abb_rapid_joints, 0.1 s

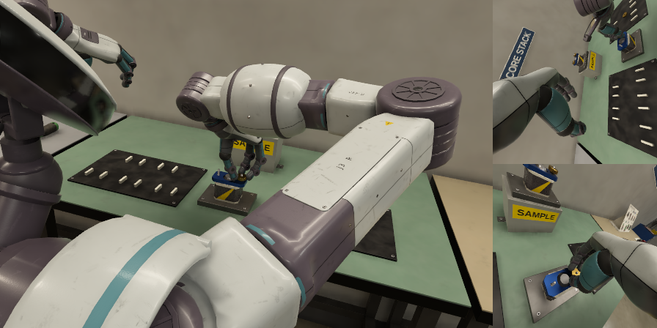R joints 146 29 -104 112 72 -102 122, 732 -67 957, 3 -4 -100, 72 -69 5, 13, tips 19 41 152, 34 69 153, 9 80 156. L joints 151 74 -85 125 78 -65 0, 686 298 1144, 50 27 -82, -65 75 -15, 68, tips 22 -14 154, 30 -102 155, 6 -102 155. Torso joints 287. Base. Camera -98 -341 1412, 86 27 -44, 34 -94 9
T_ROB_R: MoveAbsJ [146.5,29.4,-104.1,111.7,72.2,-102.3,121.6], vmax, fine, tool0;
T_ROB_R: g_MoveTo 13.1;
T_ROB_R: Set_thumb [19.0,41.1,152.3];
T_ROB_R: Set_index [33.9,69.3,153.1];
T_ROB_R: Set_middle [8.9,79.9,155.5];
T_ROB_L: MoveAbsJ [150.5,73.5,-85.4,125.2,77.7,-65.0,-0.2], vmax, fine, tool0;
T_ROB_L: g_MoveTo 67.6;
T_ROB_L: Set_thumb [21.8,-14.1,153.5];
T_ROB_L: Set_index [29.8,-102.0,155.0];
T_ROB_L: Set_middle [6.0,-102.1,154.7];
Set_torso [287.5];
Set_base [0.0,0.0,0.0];

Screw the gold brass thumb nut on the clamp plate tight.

T_ROB_R: MoveAbsJ [146.6,29.5,-104.2,112.0,72.3,-102.7,122.4], vmax, fine, tool0;
T_ROB_R: g_MoveTo 0.3;
T_ROB_R: Set_thumb [22.2,46.8,150.5];
T_ROB_R: Set_index [33.6,68.0,152.5];
T_ROB_R: Set_middle [8.6,73.8,153.5];
T_ROB_L: MoveAbsJ [150.6,73.5,-85.4,125.3,77.7,-65.1,-0.1], vmax, fine, tool0;
T_ROB_L: g_MoveTo 68.0;
T_ROB_L: Set_thumb [21.8,-14.2,153.5];
T_ROB_L: Set_index [29.8,-102.3,155.0];
T_ROB_L: Set_middle [6.0,-102.8,154.7];
